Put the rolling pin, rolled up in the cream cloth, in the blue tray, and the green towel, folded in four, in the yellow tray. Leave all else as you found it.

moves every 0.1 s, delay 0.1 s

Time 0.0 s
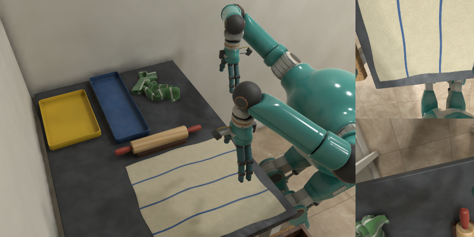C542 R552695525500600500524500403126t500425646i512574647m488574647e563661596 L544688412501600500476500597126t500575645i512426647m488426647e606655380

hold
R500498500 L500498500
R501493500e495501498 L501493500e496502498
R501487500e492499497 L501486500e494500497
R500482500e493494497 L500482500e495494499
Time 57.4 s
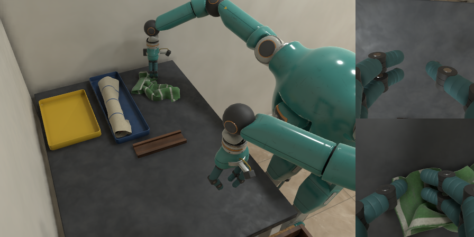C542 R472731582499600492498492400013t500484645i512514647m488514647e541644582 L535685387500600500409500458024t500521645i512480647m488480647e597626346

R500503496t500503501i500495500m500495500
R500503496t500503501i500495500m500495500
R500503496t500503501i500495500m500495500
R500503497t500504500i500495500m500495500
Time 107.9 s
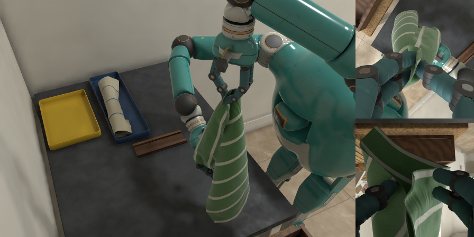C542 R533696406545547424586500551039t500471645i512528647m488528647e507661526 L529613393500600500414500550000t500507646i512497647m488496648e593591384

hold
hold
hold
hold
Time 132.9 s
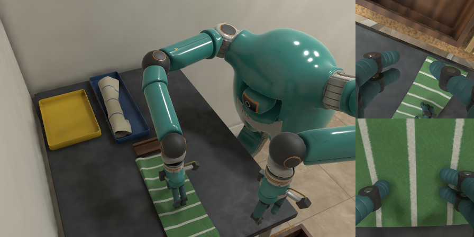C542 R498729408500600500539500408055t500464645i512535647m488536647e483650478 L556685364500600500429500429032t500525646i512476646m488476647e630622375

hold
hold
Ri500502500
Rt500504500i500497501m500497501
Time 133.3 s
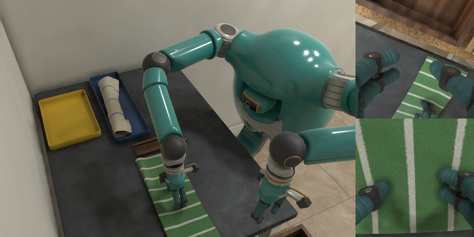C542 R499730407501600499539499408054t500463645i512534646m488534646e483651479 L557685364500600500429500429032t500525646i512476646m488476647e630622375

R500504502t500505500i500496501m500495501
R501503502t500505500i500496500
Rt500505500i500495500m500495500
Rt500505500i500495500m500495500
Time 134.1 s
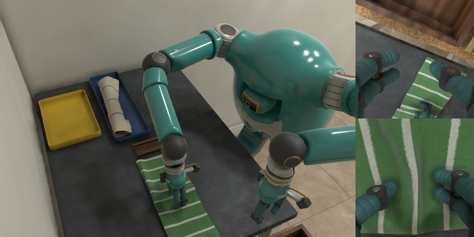C542 R499730407501600499539499408038t500473646i512528646m488528647e483651479 L557685364500600500429500429032t500525646i512476646m488476647e630622375

Rt500505500i500495500m500495500
Rt500505500i500496500m500495500
R499503502t500505500i500496500m500495500
Rt500505500i500496500m500496500
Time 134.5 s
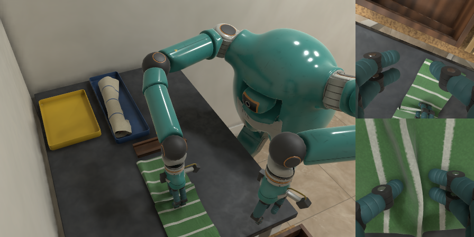C542 R499730408501600499539499408027t500479646i512522646m488523646e483651479 L557685364500600500429500429032t500525646i512476646m488476647e630622375

Rt500505500i500496501m500496501
R500502501t500505500i500496501m500496501
Rt500505500i500496500m500496500
Rt500505500i500494500m500494500
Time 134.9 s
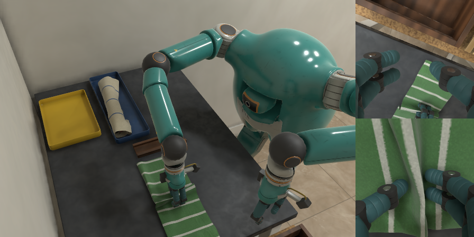C542 R499730408500600499539499408017t500485646i512519647m488519647e483651479 L557685364500600500429500429032t500525646i512476646m488476647e630622375

Rt500505500
Rt500506500i500495500m500495500
R499502501t500506500i500495500m500495500
R499501501t500506500i500495500m500495500
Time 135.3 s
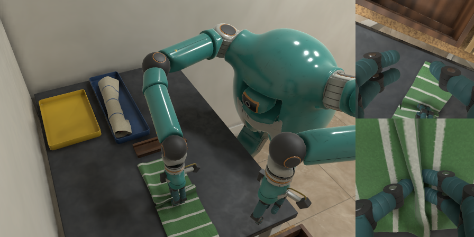C542 R499730408500600499539499408005t500491646i512513647m488513647e483651478 L557685364500600500429500429032t500525646i512476646m488476647e630622375

Rt500506499i500495500m500495500
Rt500504499i500494500m500494500
R500502501t500502498i500493499m500493499
Rt500504498i500497499m500497499
Rt500509497i500495498m500495498
Rt500513495i500492497m500492497
R499500501t500515493i500490496m500490496
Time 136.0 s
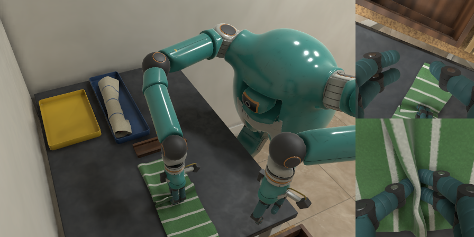C542 R499730408500600500539500408001t500492647i512510647m488510647e483651478 L557685364500600500429500429032t500525646i512476646m488476647e630622375

R500491501t500514494i500490496m500491496
R500480500t500513494i500491496
R499470500500500501500
R498465501m500492497e500478505
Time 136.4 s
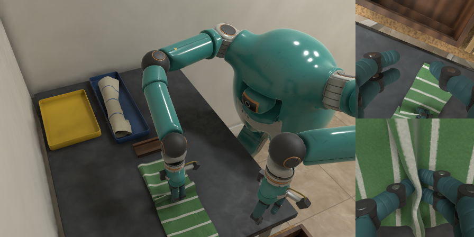C542 R499726408500600500539500408000t500493647i512510648m488510647e483649479 L556685364500600500429500429032t500525646i512476646m488476647e630622375

R496460502499500502500t500512495e499475508
R494456503499500503500i500491497e500474508
R493453504499500503500e501473508
R493453504499500502500
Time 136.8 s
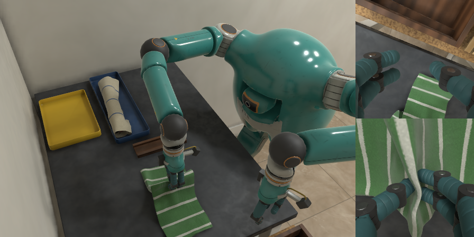C542 R498712409498600499539500408000t500493647i512510647m488510647e483639482 L556685364500600500429500429032t500525646i512476646m488476647e630622376

R493454504499500502500m500493497
R491453505499500503500t500511495i500491496
R485458512500500503500
R477464519501501503500e496480521
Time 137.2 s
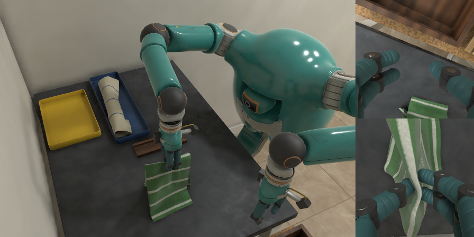C542 R494688411494600497540500408000t500493647i512511648m488510647e483629486 L556685364500600500429500429032t500525646i512476646m488476647e630622375

R469470527501500503500e492483525
R464473532501500503500e489487531
R462476534502500503500e489491532
R462475534502500503500e491492529
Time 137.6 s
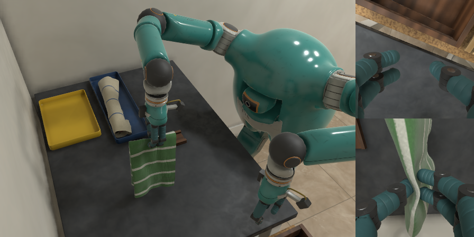C542 R481674422489599497539502408000t500493647i512511647m488510647e479622498 L556685364500600500429500429032t500525646i512476646m488476647e630622375

R462475534502500503500e493492529
R464477532502501502500
R478485520
R493495507501500501500
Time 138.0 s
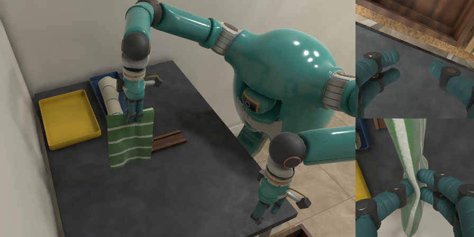C542 R467665435485599500539505408000t500493647i512511647m488510647e476618510 L556685364500600500429500429032t500525646i512476646m488476647e630622375

hold
hold
hold
hold
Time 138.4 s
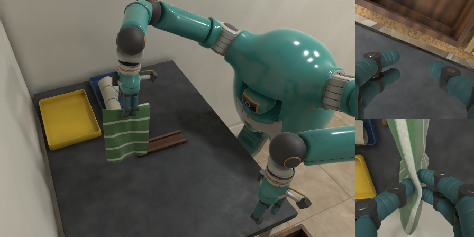C542 R463662438485599500539506408000t500493647i512511647m488510647e476618512 L557685364500600500429500429032t500525646i512476646m488476647e630622375

hold
hold
hold
hold
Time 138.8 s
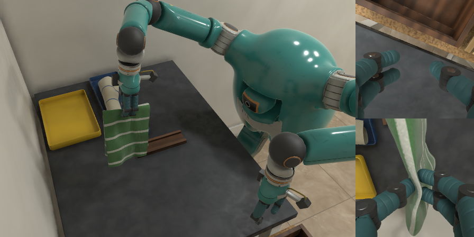C542 R463662438484599501539507408000t500493647i512511647m488510647e476618511 L556685364500600500429500429032t500525646i512476646m488476647e630622375

hold
hold
hold
hold
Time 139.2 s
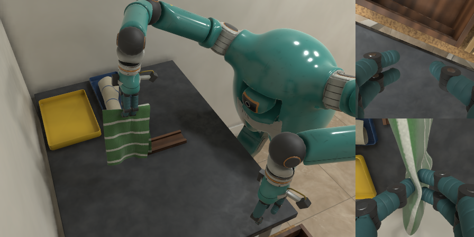C542 R463662438484599501539507408000t500493647i512511647m488510647e476618511 L556685364500600500429500429032t500525646i512476646m488476647e630622375

hold
hold
hold
hold
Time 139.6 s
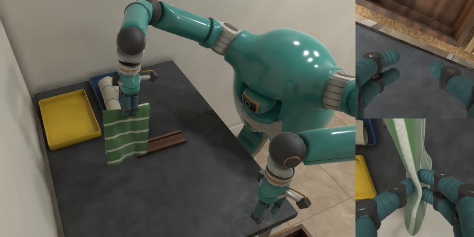C542 R463662438484599501539507408000t500493647i512511647m488510647e476618511 L556685364500600500429500429032t500525646i512476646m488476647e630622375

hold
hold
hold
hold
